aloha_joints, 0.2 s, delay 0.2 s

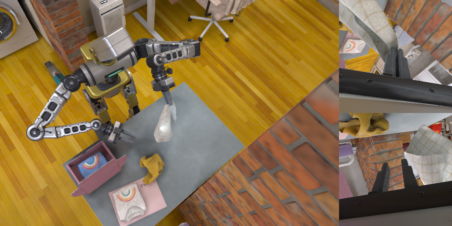R joints 56 66 -79 138 5 -35 69, 431 -94 159, 73 60 -31, -63 78 2, 24. L joints 117 37 -70 113 75 -96 -2, 460 109 433, 78 -9 -62, 61 30 73, 3. Torso joints 430. Base. Camera 874 -293 1546, -30 30 -90, 57 82 8
[2.047, 0.653, -1.228, 1.970, 1.318, -1.681, -0.027, 0.03, 0.982, 1.145, -1.372, 2.400, 0.085, -0.603, 1.202, 0.22, 0.430, 0.000, 0.000, 0.000]

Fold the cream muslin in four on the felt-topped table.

[2.096, 0.547, -1.258, 1.932, 1.372, -1.771, 0.135, 0.05, 1.178, 1.140, -1.456, 2.425, 0.382, -0.806, 1.069, 0.23, 0.430, 0.000, 0.000, 0.000]
